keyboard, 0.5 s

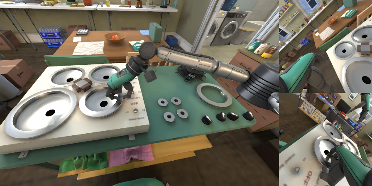R -68 330 274, -2 100 -4, -98 -3 -19, 7, tips 18 31 107, 18 61 108, 6 45 63, -10 43 56, -22 42 51. L -444 172 254, 0 100 0, 17 0 -99, 96, tips 15 12 123, 21 -106 124, 4 -106 125, -13 -107 122, -28 -104 102. Base. Head -10 33. Camera 1196, 3 73 69, 100 -4 0

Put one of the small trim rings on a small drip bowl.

R> f1 s1 x7 thumb 0 -3 1 index -1 6 4
